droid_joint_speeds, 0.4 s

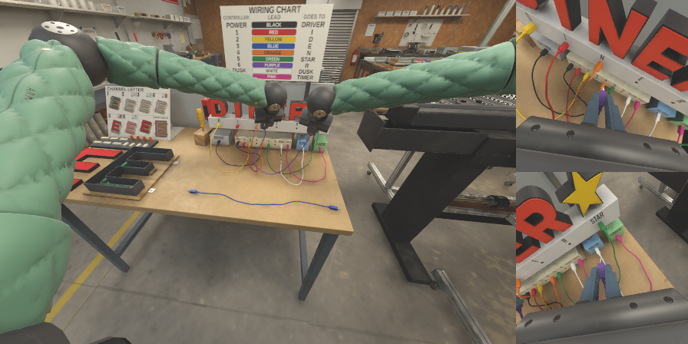R joints 120 35 -120 110 -114 64 -77, 853 -120 1048, 64 -7 -77, -29 -94 -15, 12. L joints 114 29 -115 102 -113 75 -84, 889 87 1045, 60 21 -77, 32 -95 -1, 12. Torso joints 601. Base. Head 8 38. Camera 150 11 1371, 77 11 -62, 14 -99 0

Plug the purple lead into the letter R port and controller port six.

[-0.14, 0.00, 0.05, -0.27, 0.06, -0.48, -0.68, 1.00, -0.22, -0.11, -0.02, -0.21, -0.16, -0.50, -0.46, 1.00, 0.005, 0.000, 0.000, 0.003, 0.00, 0.00]
